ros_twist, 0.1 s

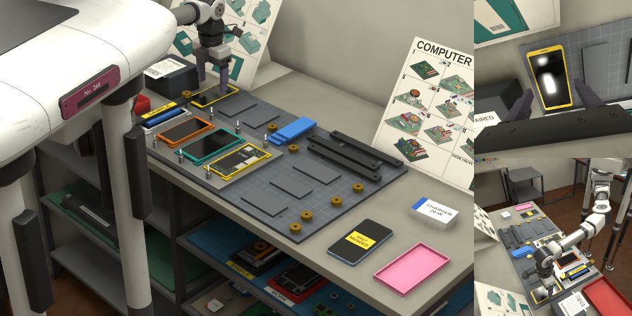R 907 156 909, 0 0 -100, -28 -96 0, 80. Base. Camera -774 -891 1929, 73 42 -54, 49 -87 -2

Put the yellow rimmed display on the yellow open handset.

twist: {linear: {x: 0.006, y: -0.003, z: -0.031}, angular: {x: 0.00, y: 0.00, z: 0.00}}
gripper: {position: 0.080}
cmd_vel: {linear: {x: 0.000, y: 0.000}, angular: {z: 0.00}}
